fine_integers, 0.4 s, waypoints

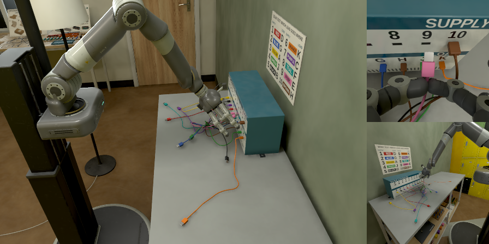R 725 99 152, 66 -13 -74, -12 -99 7, 0, tips 0 -12 159, 30 92 177, 0 8 162, -30 92 177. Base. Camera 510 -1015 893, 0 83 -55, 100 -4 -5
72496,9938,15177,28346,-1325,10857,0,0,-1157,15877,3034,9231,17735,0,820,16168,-3034,9190,17730,0,0,0

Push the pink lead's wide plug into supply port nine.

73871,9602,14224,28409,-1333,10724,0,0,-812,15683,3034,10458,17119,0,265,15816,-3034,10483,17158,0,1,-1
